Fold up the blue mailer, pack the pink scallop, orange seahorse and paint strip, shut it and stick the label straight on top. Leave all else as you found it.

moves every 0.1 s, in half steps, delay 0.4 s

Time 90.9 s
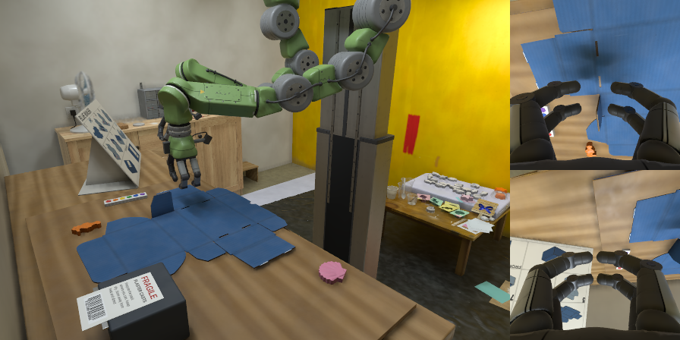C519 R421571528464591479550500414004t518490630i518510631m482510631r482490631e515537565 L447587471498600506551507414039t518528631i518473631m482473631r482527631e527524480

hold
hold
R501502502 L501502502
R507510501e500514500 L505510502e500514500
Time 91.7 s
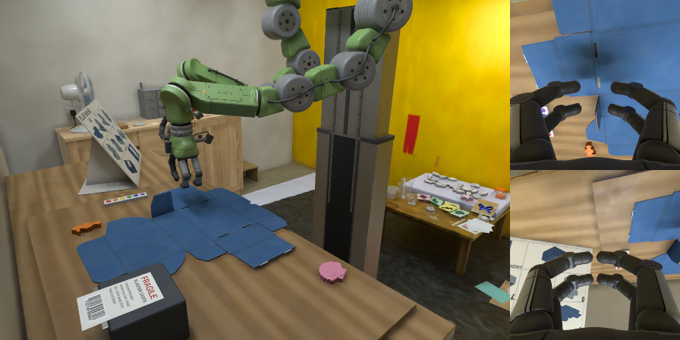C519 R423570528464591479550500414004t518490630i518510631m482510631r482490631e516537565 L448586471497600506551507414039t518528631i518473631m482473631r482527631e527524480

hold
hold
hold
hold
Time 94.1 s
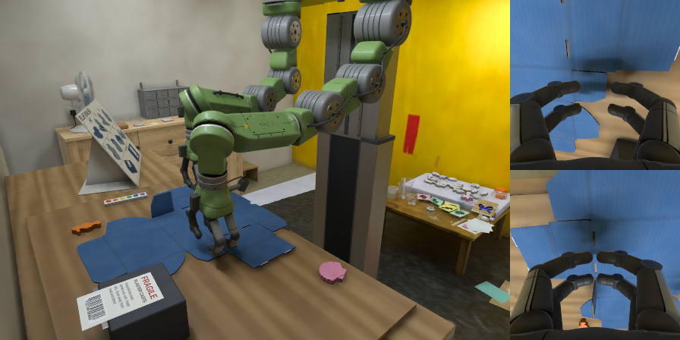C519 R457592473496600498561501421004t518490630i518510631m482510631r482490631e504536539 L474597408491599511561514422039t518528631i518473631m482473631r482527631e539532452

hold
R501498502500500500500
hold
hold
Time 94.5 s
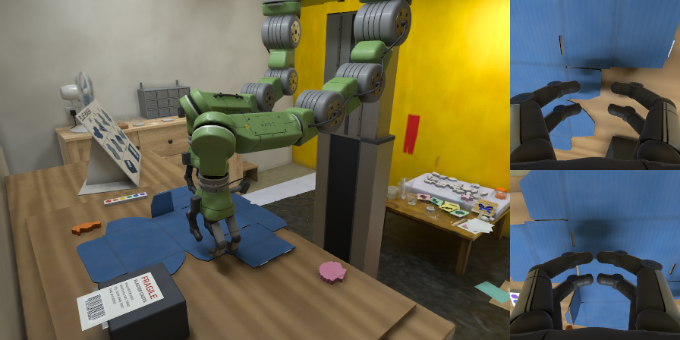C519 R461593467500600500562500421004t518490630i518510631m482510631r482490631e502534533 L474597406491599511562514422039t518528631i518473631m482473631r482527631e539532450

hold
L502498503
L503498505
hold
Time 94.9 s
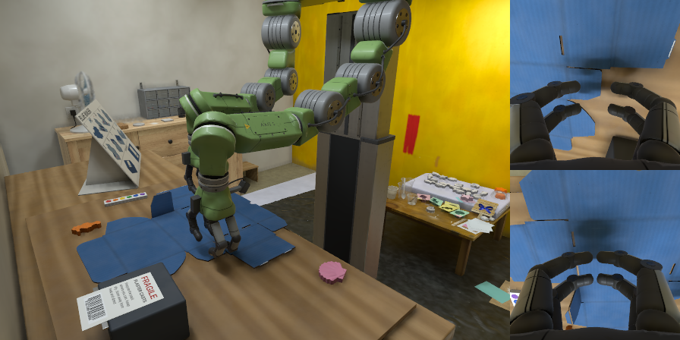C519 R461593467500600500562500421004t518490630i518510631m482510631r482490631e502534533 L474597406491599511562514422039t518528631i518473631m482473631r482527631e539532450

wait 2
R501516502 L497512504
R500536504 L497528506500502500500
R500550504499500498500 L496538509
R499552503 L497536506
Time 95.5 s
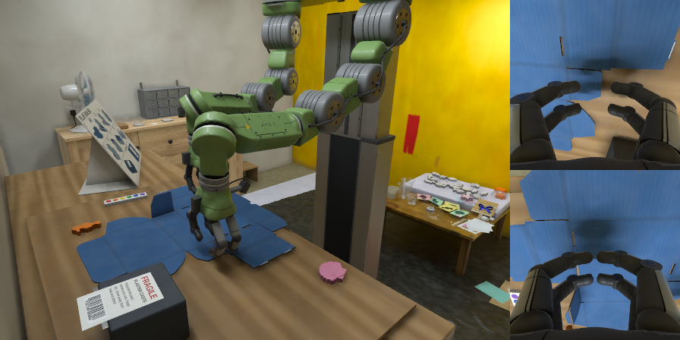C519 R461593467500600500562500421004t518490630i518510631m482510631r482490631e502534533 L474597407491599511562514422039t518528631i518473631m482473631r482527631e539532451

R499546503 L497522504
R502538503
R501528502
R503536505m500501501 L500498504
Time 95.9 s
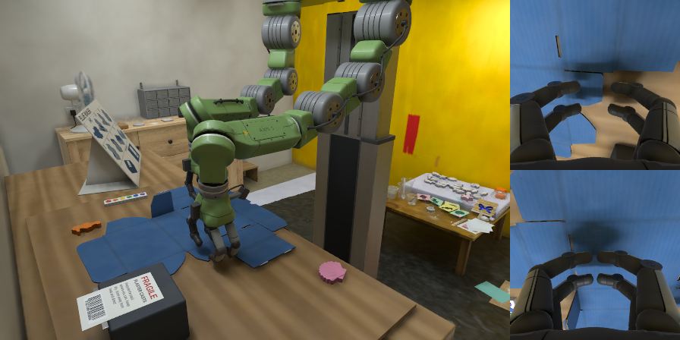C519 R461600467500600500562500421004t518490630i518510631m482510631r482490631e502536533 L474602408491599511561514422039t518528631i518473631m482473631r482527631e538533450

R503536505t500499502 L494500506
R503536505m500502502r500500502 L487502510
Ri500501503 L485502511
Rt500499504i500501504m500502503r500500503 L485500511
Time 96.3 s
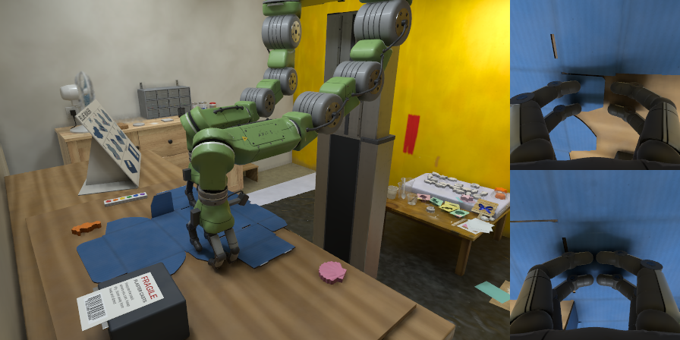C519 R460605467500600499562499422003t518490629i518510629m482509629r482490629e502538532 L474604408491599511561514422039t518528631i518473631m482473631r482527631e538533450

L489494509506500503500
Rt500498505i500502505m500503504r500499504 L490486506512500509500r500498499
L491480505517500513500t500501501i500502499m500502499r500496498
Rt500498505m500504504 L490476506521500518500t500494499i500510496m500510496r500487495
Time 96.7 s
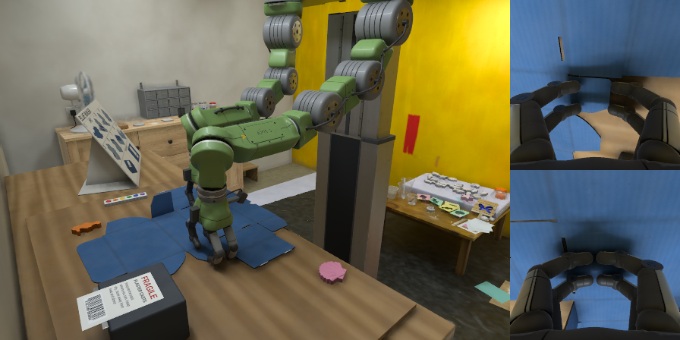C519 R460605467499600499562499421003t518490628i518510628m482509629r482490629e502538532 L472604410491599511561514422039t518528631i518473631m482473631r482528631e537533451

Rt500498505i500503505r500499504 L487472510527500519500t500488496i500518491m500518492r500478490
L484468516528500521500t500484494i500520490m500520490r500473487
Rt500498505i500504505m500505504 L475468528524500518500t500489498i500510496m500510496r500480492
Rt500497506i500505506r500499504 L470474540519500513500t500495500i500503502m500503502r500491499e502504503
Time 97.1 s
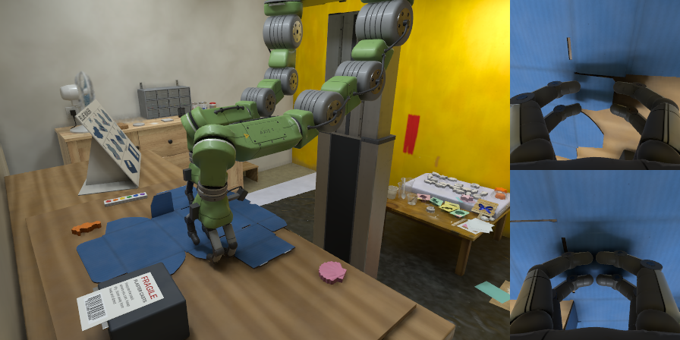C519 R460605467499600499562500422003t518490629i518509629m482509629r482490629e502538532 L472601411486598517560522423043t518532632i518473631m482473630r482531632e538532450

Ri500507506m500506504 L460480550t500508505i500481509m500481509r500517509e493506516
Rt500495507m500506505r500496505 L455490558t500513507r500518508e487508526
Rt500494506i500508506 L451506560503500501500r500518507
Rt500493506m500506504r500494504 L451528560t500511507r500516505
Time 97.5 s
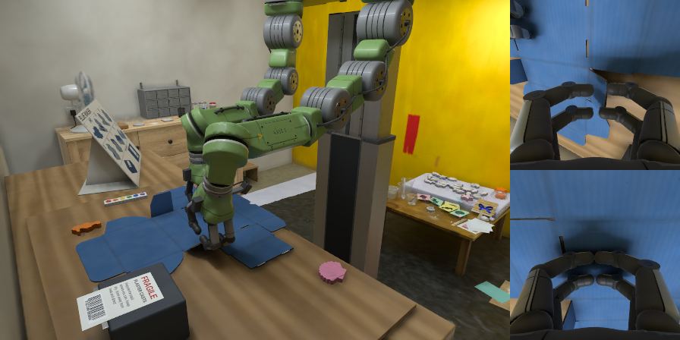C519 R460605466499600499562500421000t519492629i518507629m482509630r482491629e501538532 L469594413474591533556542428012t518520625i518492622m482492622r482510622e540530446

Rt500492506i500508506m500506504r500494504 L456546552r500514504
Ri500509506r500493504 L464542541t500499500
Rt500491507r500493505 L476542527t500496498i500499500r500500501
Rt500490507i500510507r500492505 L484532516t500495498r500495499
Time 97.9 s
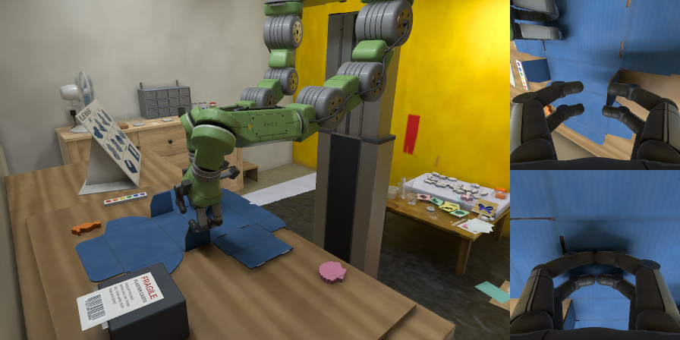C519 R460605466499600498562499421000t518493630i518508630m482510630r482493630e501538532 L461589423471589536555546430033t518525628i518475630m482475630r482521628e537530450

Rm500507505 L495506503498500501500r500494499
Rt500489507i500511507r500491505 L502474492496500500500r500495499
Rt499488507i500512507 L513446481488496500500r500498499
Rm500508505r500490505 L525430472481494499500r500499500
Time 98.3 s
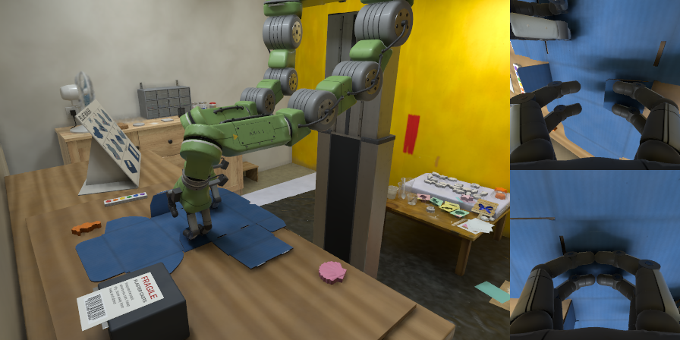C519 R460605466499600498562499421000t519493630i518508630m482509630r482492630e501538532 L454597433472588537554547430041t518530632i518473631m482473631r482533632e534532454

Rt500488508i500513507 L552436475474492499500
Rt500488508r500490505 L580454483471494498500
Rt500488508i500514507m500509505r500490505 L602480498477496497500
Rt500487508r500490505 L608500508484498493500
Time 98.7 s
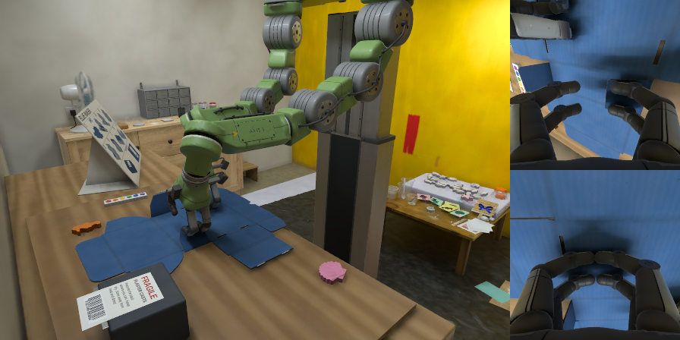C519 R460605466499600498562499421000t518492629i518508630m482509630r482492630e501538532 L455594431471590533555544429039t518527631i518473631m482473631r482527631e535533455

Ri500514507 L612514515490500490500
Rm500509505 L612516515491500489500
Rt500487508i500514507r500491505 L611518518493500488500e573528548
L609522521495502487500e569526549
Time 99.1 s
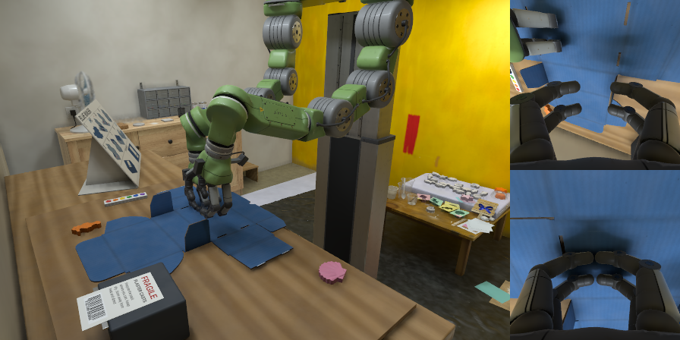C519 R460605466500600498562499421001t518491630i518509630m482509630r482490630e501538532 L470583427470594515558531425039t518527631i518473631m482473631r482527631e549540463

Rt500488508i500513507m500508505r500492505 L597536530499504482500e557520544
Rt500489508i500511507r500493505 L583548538505504476500e544512537
Rm500505504r500495505 L561546535506504478500
Rt500491508i500508507 L537536525507502484500
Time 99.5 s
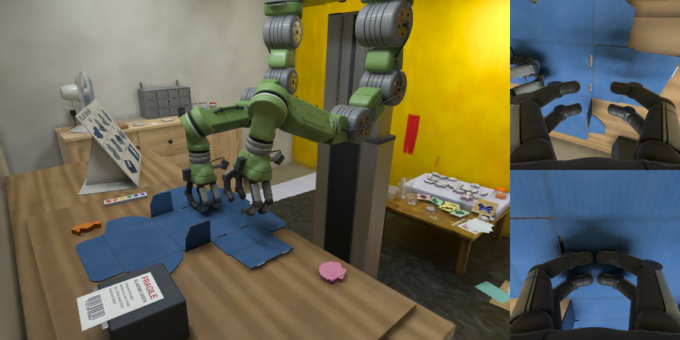C519 R460605466499600498562499421004t518490630i518510630m482511630r482489630e501538531 L493586430475597508560522423039t518527631i518473631m482473631r482527631e565546473

Rt500492508m500504504r500496505 L516520512504502491500
Rt500492507i500507506r500496504
Rt500493507i500506506m500503503r500497504 L497504499501500497500
Rt500493506i500505506m500502503r500497503
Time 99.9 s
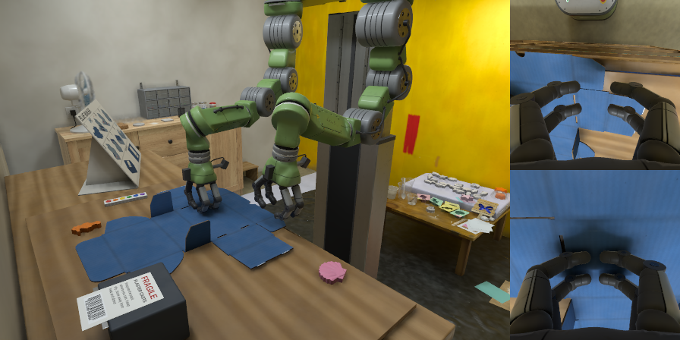C519 R460605466499600498562499421010t518487631i518514631m482513631r482487631e501538531 L511593437487599509561515422039t518527631i518473631m482473631r482527631e575549481

Rt500494506i500504506m500502502r500498503
Rt500494505m500501502
Rt500495505i500503505r500499502
Rt500496504i500502505m500500501r500500502 L495502498
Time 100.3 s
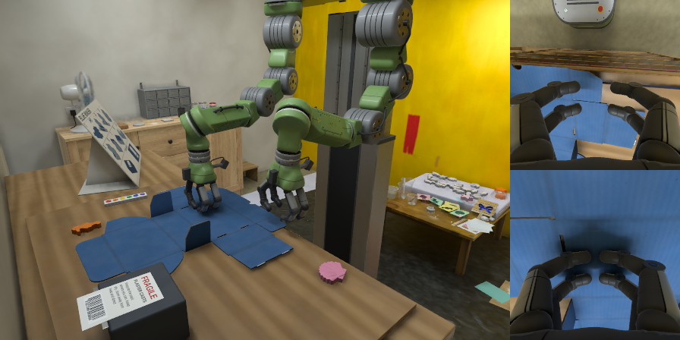C519 R460605466499600498562499421010t518488632i518514632m482513632r482487632e501538531 L514596439491599511561514422039t518527631i518473631m482473631r482527631e575549482

L493504495
Rt500497503i500501504r500501501 L493504495
Rm500499500
Rt500498503i500500504r500502501 L495502498
Rt500499503i500499504m500498500r500502501
Rt500500502i500499503r500503500
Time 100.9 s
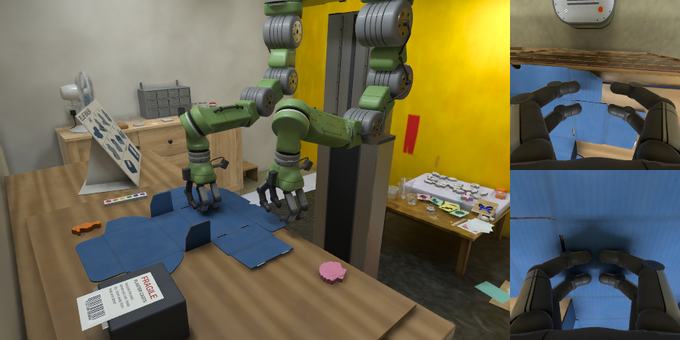C519 R460605466500600498562499421010t518487632i518514632m482513632r482487632e501538531 L514596438491599511561514422039t518527631i518473631m482473631r482527631e575549481

Ri500498503m500498499 L495508498
Rt500501501r500502500 L493518499
Ri500497503 L491530500500502500500
Rt500501502 L491540500
L489538504500502500500
L484524509
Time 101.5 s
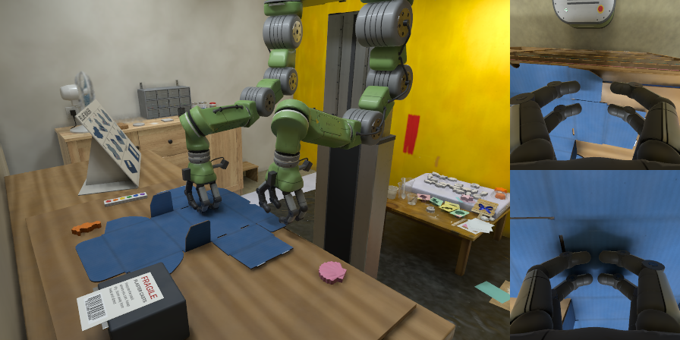C519 R460605466500600499562499421010t518487631i518513631m482511631r482489631e501538531 L513597438491599511561514422039t518527631i518473631m482473631r482527631e575550481

Rt500500502 L485512513
L486504515
Rt500501502r500499502 L488498511504500503500
L489490509508500507500
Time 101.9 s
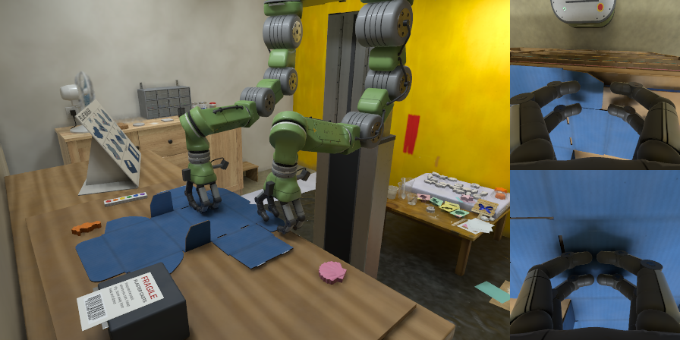C519 R460605466500600498562499421005t518489630i518510630m482510630r482491630e501538531 L512603438492599511560514421039t518527631i518473631m482473631r482527631e574552481

L491482508515500510500
Ri500500505m500501501r500498502 L491476508520500514500t500496499
L489472509524500518500t500495498
Ri500501505 L486470512528500521500t500493498r500494498
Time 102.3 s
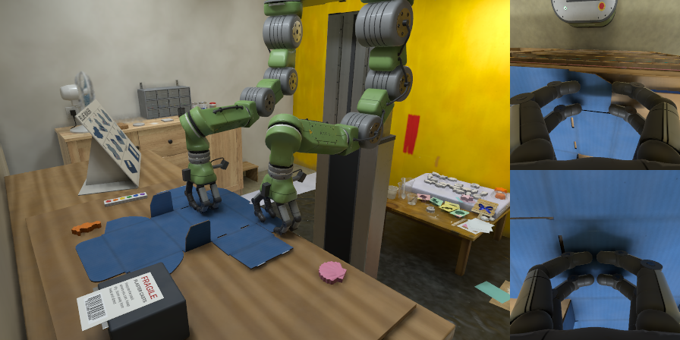C519 R460605466500600499562499421005t518489630i518510630m482510630r482491630e501538531 L510604441491599511560514421041t518530631i518473631m482473631r482529631e574552481

L480466521527500519500t500492497r500493498
Rm500502502 L471464530521500516500t500492498r500493498
Rt500498503i500506506r500498503 L464470541513500511500t500498499r500492498
Rt500497504i500507507m500503503r500497504 L457480554t500502501r500490499
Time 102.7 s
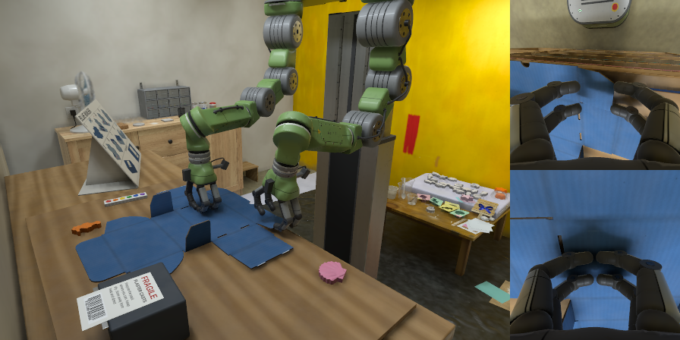C519 R460605466500600499562499421003t518490630i518510630m482509630r482490630e501538531 L509600441482596523558529424044t518532632i518473631m482473631r482532632e575550480

Ri500508507 L449498563t500504502r500491501
Rt500496504i500509507m500504503 L448518566t500507504r500493503
Ri500510507m500504503r500496504 L454540561t500509506r500497505
Rt500495504i500511507 L458542547504502503500t500503502r500501503
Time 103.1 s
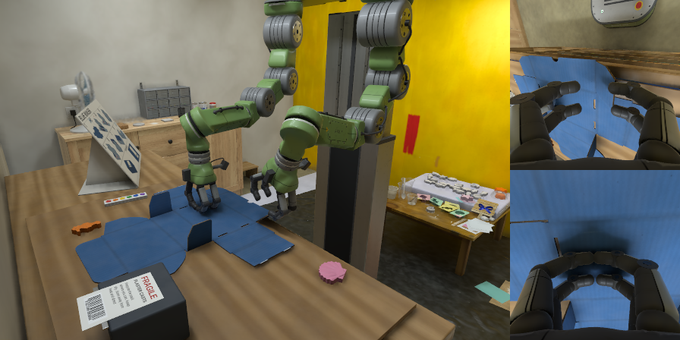C519 R460605466499600499562499421000t518492629i518506629m482509629r482491629e501538531 L506592446472589535555545429035t518523628i518473631m482473631r482531628e575548479

Rt500494505i500512508m500504504 L470544536r500502502
Ri500513508r500495505 L480540521t500499499r500503501
Rt500493505i500514508m500505504r500494505 L490522510500500500500r500503501
Rt500492505 L497498499r500503500
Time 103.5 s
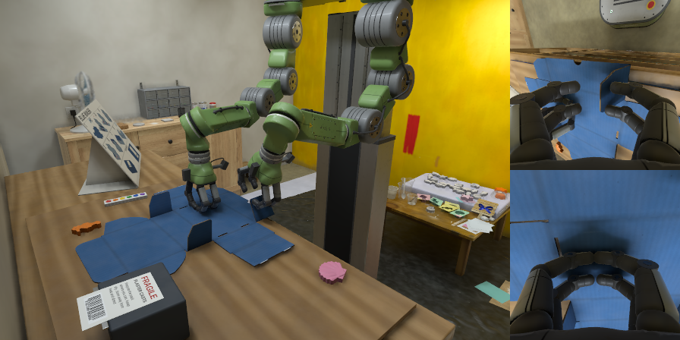C519 R460605466500600498562499421000t518492629i518506629m482509630r482491629e501538532 L496593459472589536554546429039t518528631i518473631m482473631r482522629e574549482

Ri500515508 L503476494497500499500t500499500r500503499
Ri500516508r500493505 L508454486495498498500
Rt500492506i500517509m500506505r500493506 L513442479488496500500
Rr500492506 L518438471480494502500e515492510
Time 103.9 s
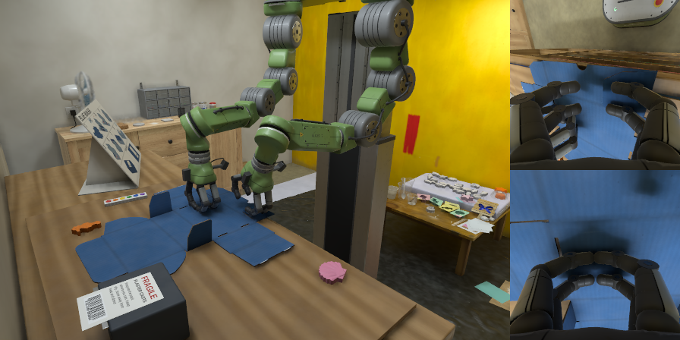C519 R460605466499600498562499421000t518492629i518506629m482509630r482491630e501538532 L492600464472589537554546429039t519528630i518473631m482473631r482525631e573551483

Rt500491506i500517509 L518446471477492504500
Ri500518509 L513462479480494502500
Rt500491506m500507505r500491506 L507480487489496501500
Ri500518509 L502492495496498500500
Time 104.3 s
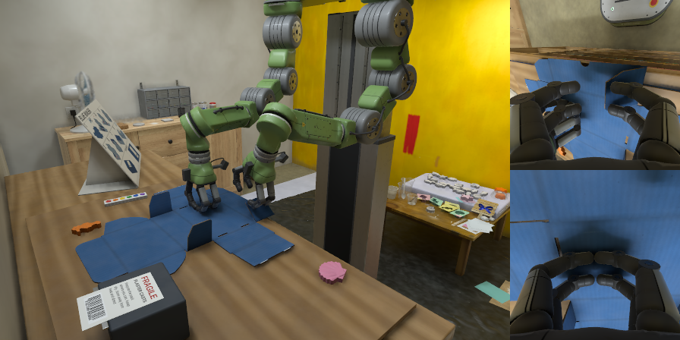C519 R460605466499600498562499421000t518491629i518508629m482509630r482491630e501538532 L494592461472590532555543428039t518527630i518473631m482473631r482527630e574549483

hold
Rt500491507i500518509r500490506
Rm500508505
Ri500518509
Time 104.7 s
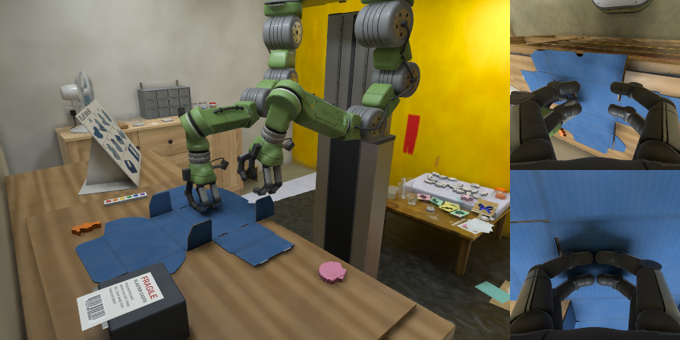C519 R460605466499600498562499421002t518490629i518509630m482509630r482491630e501538532 L497583456468593519557535425039t518527630i518473631m482473631r482528630e578548485

R504530511t500485506i500524507m500515504r500483505 L488504495497500495500t500494500i500506500m500506500r500495500
R502514512503498498500t500477506i500532506m500522503r500475504 L472508491491500489500t500489500i500511500m500511500r500489500
R502484515t500470504i500537503m500529501r500469502 L446510482485498478500t500489500i500512500m500512500r500488500
R496446518500498500500t500473502i500532501m500524499r500473500 L419514474480498468500t500492500i500512500m500512500r500488500
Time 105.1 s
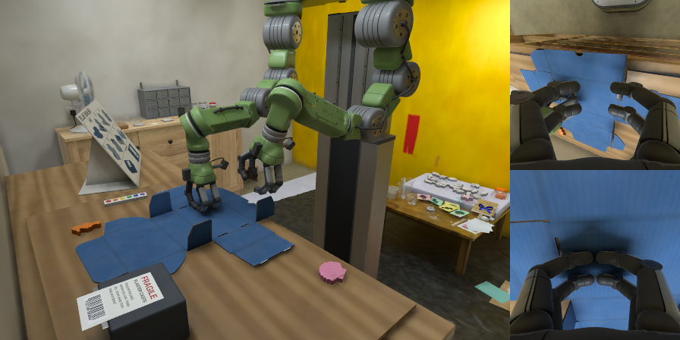C519 R460605466499600498562499422004t518490630i518510630m482509630r482491630e501538532 L498583456468593518557534425039t518527630i518473631m482473631r482528630e578548486

R493418532489498501500t500487500i500515500m500503497r500493497 L405518473478498464500t500495500i500505500m500505500r500495500
R494412559477498504500t500510498i500480497m500481493r500520493 L399524476481500467500t500495500i500505500m500505500r500495500
R501442587476500502500t500508499i500485498m500493499r500508498 L422542484487500477500t500504499i500504498m500504498r500497498
R514478598484498495500t500511497i500491496m500496501r500507500e538522584 L451572495493498488500t500498497i500511495m500513494r500487494e448490490
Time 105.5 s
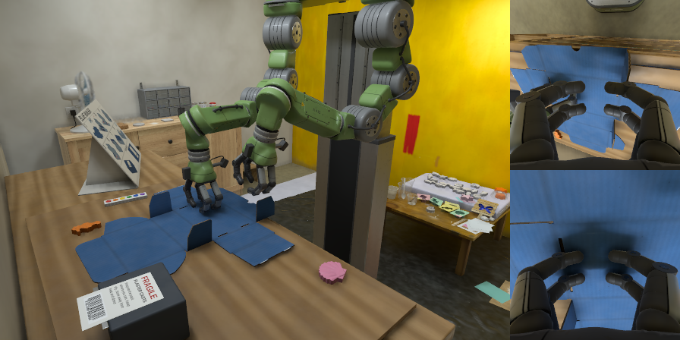C519 R460604467500600500563500422046t518471634i518533635m482528633r482471634e501538532 L493584454476596513560526424021t518518630i518481631m482482631r482519631e571547483

R514516607497498490500t500504497i500497497m500503502 L486584499t500498500i500501500m500501500r500498500
R514534602504498486500t500502498i500496499 L499570498t500495499i500505498m500505498r500495498
R511536585507498487500t500501499r500501500 L501552497t500500502i500495503m500496503r500503503
R508528562508498489500t500502500 L503542498t500499501m500497502
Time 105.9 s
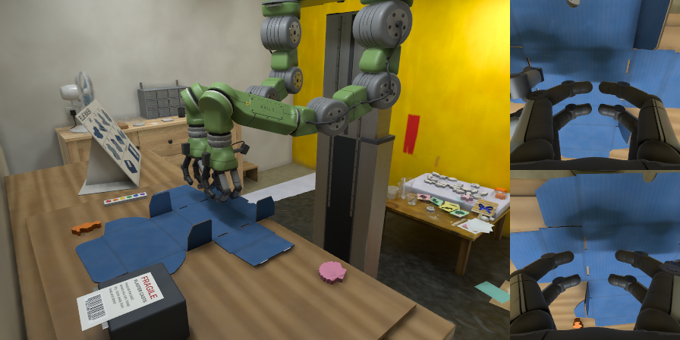C519 R458589477499599487563491423049t518467633i518532633m482525629r482473629e507538546 L474590448498600502563503422008t518513630i518489630m482489631r482512630e547540475

R505518538 L503534501
Rt500502500i500499500 L504534503
L504538503t500500502i500497502m500497502r500503502
Li500497503m500496503
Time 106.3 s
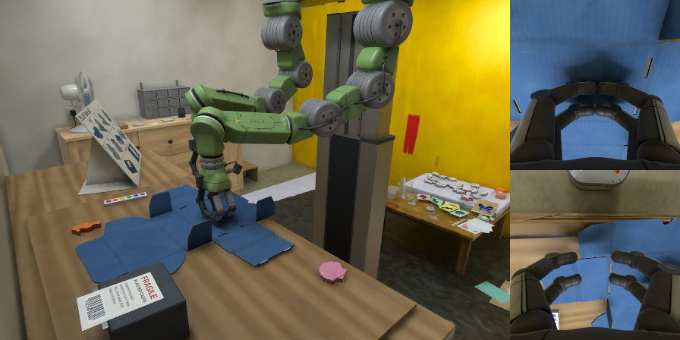C519 R461594497506599487563486424043t518470631i518529631m482528631r482472631e513541558 L472604448501600500563500423001t518511629i518494628m482493629r482508629e544541475

Lt500501504i500496504r500504503
Lt500501502i500499502m500499501r500501501
Lt500499501i500502500m500503500r500497500
R496502497 Lt500497500i500505499m500506498r500495498
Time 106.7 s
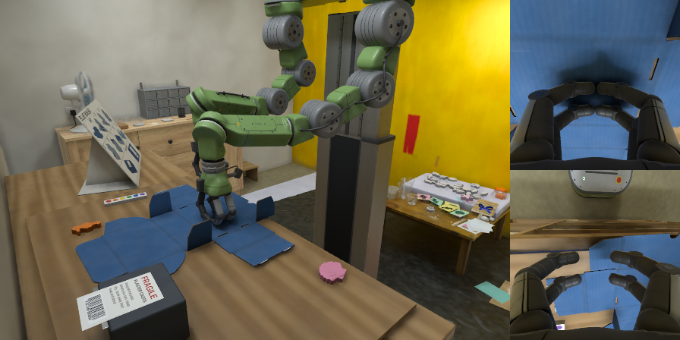C519 R463596502509599488563486424039t518472631i518528631m482528631r482472631e514541559 L471606448499600499563500423002t518510628i518492628m482492629r482508628e543542475

Lt500496500i500506499m500507498r500493498
R495504496
R493504492 Li500503500m500504499
R494504494 Lt500499502i500502501m500503500r500496500
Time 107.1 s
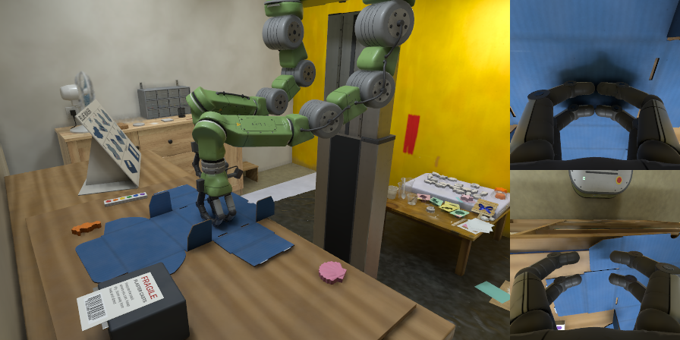C519 R463596502509599489563486424039t518473631i518528631m482528631r482472631e514542559 L471606448499600499563500423002t518510627i518492627m482492628r482508628e543542475

Li500501501
Lt500500502
Lm500502501r500497501
R496504497 Li500500502
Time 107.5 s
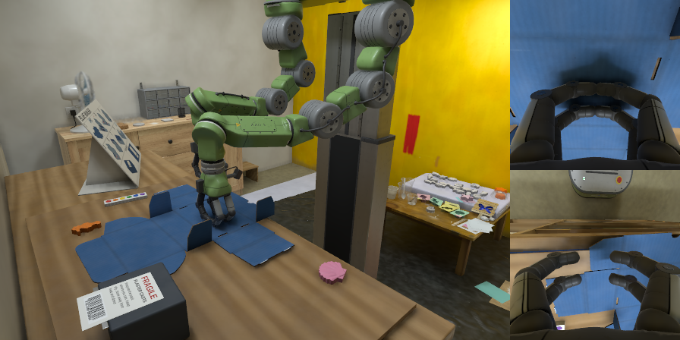C519 R462596502509599489563486424039t518473631i518528631m482528631r482472631e514542559 L471606448498600499563500423000t518507626i518495626m482494627r482507627e543542475

R498514497
R500524496
R501536493
R502540492
R505532488
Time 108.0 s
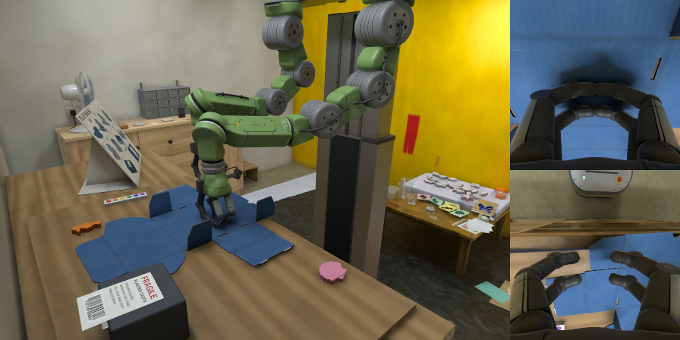C519 R462597502509599489563486424039t518473631i518528631m482528631r482472631e514542559 L471606448498600499563500423000t518507626i518495626m482494627r482507627e544542475

R507516484
R509506483
R510502485499500498500
R506494490494500494500 Lr500498501
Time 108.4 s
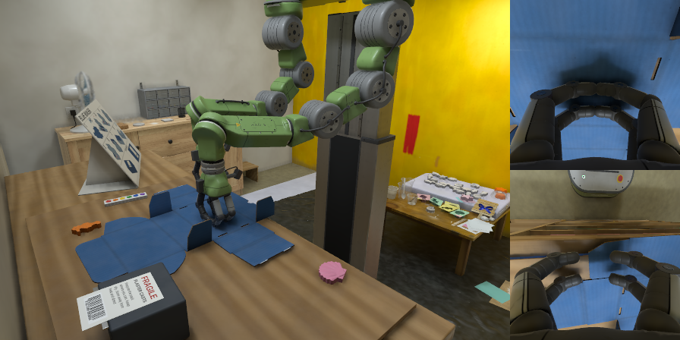C519 R462604501509599489563486424039t518473631i518528631m482528631r482472631e514544559 L471606448498600499563500423000t518507626i518495626m482494627r482507627e544542475

R501486493490500490500
R501478493482500485500r500501500
R502476492479500482500 Lt500500503
R505470488477500479500t500503499
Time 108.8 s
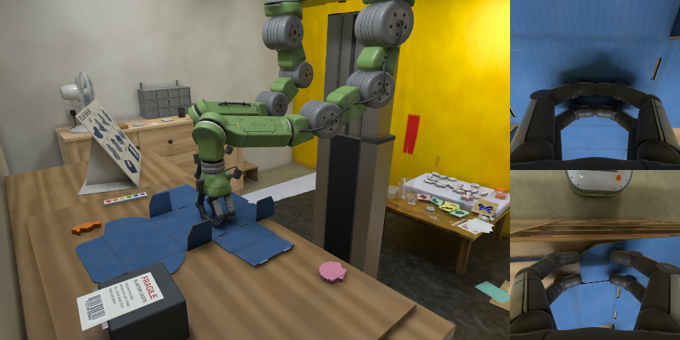C519 R465605498509599488563485424040t518472631i518528631m482528631r482472631e514545558 L471606448498600499563500423000t518507626i518495626m482494627r482507627e544542475

R509468483476500477500t500504499r500503500
R519466473478500481500t500505498r500504499
R528468461485500486500t500507498r500505499
R542478444r500506500
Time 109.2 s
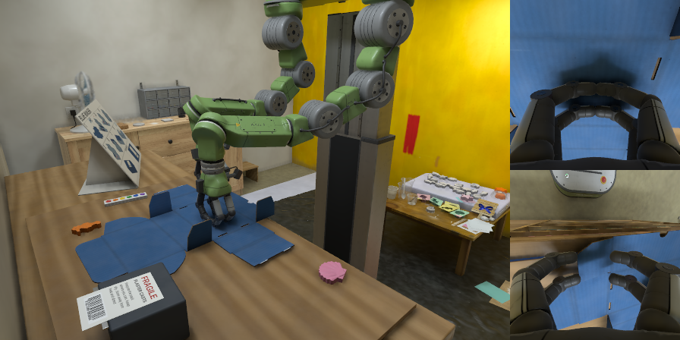C519 R465600498519595476561470427042t518470631i518528631m482528631r482470631e513543559 L471606448499600499563500423000t518508626i518495626m482494626r482507627e544542475

R549494436497498495500t500506501
R552514434
R546530439t500497505r500495506
R539536446t500496502r500495504
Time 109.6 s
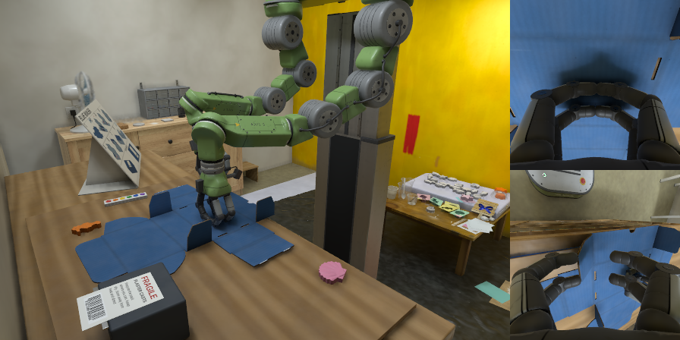C519 R469591494528589465557455431038t518473628i518528631m482528631r482474628e513541560 L471606448499600499563500423000t518508626i518495626m482495627r482507627e543542475

R530542460t500496501r500496503
R521542472t500497500r500496501
R511532482
R499504494500502500500 Lt500501503m500501502
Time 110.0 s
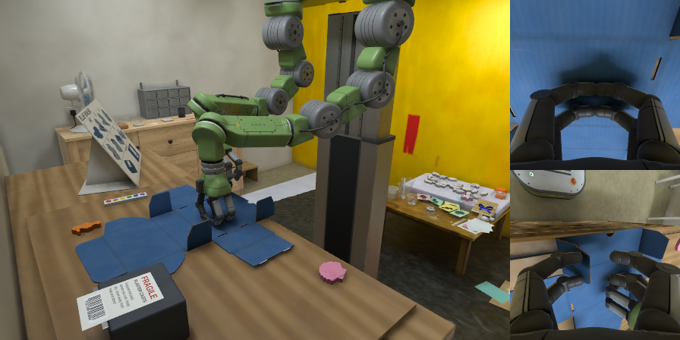C519 R479593481530589465557454432035t518476631i518528631m482528631r482475631e514541558 L471606448498600499563501423000t518507626i518495626m482494627r482507627e543542475

R491478505502502503500
R485450513502502508500r500500499
R476434523504504519500 Li500499502
R467434535506508536500
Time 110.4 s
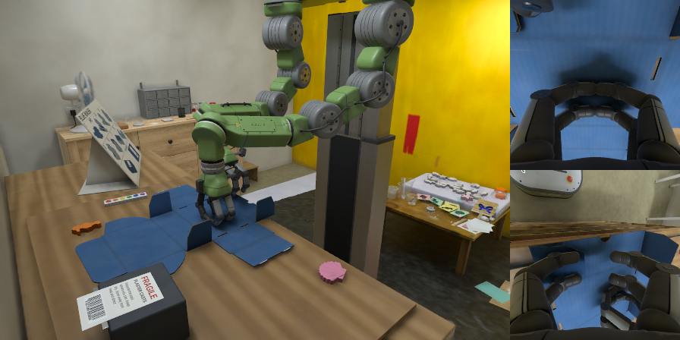C519 R483599476530589464557453432038t519473631i518528631m482528631r482472632e514544556 L471606448499600499563500423000t518507626i518495626m482494627r482507627e543542475

R460450543508510551500r500501499
R458472544510510559500
R459492541515508558500
R468502532513504548500
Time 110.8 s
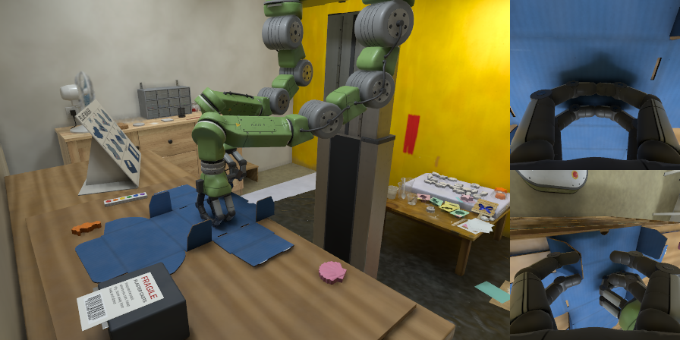C519 R479589480520592465559460430039t518473631i518528631m482528631r482472631e516541558 L471606448498600499563500423000t518507626i518495626m482494627r482507627e543542475

R477504520509502532500
R489504509504502516500
hold
hold
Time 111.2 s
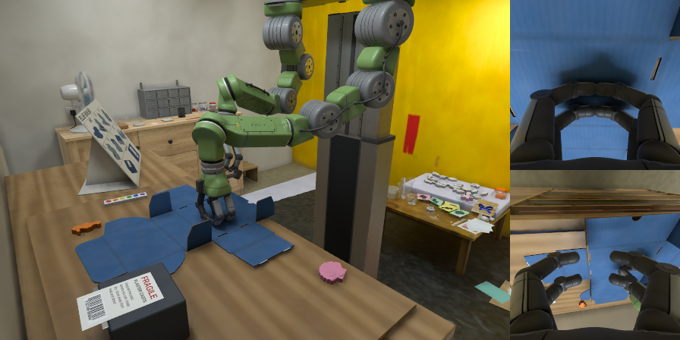C519 R470584490481594473564491424039t518473631i518527631m482528631r482472631e524542567 L471606448498600499563500423000t518507626i518495626m482494627r482507627e543542475

hold
hold
hold
R498504497
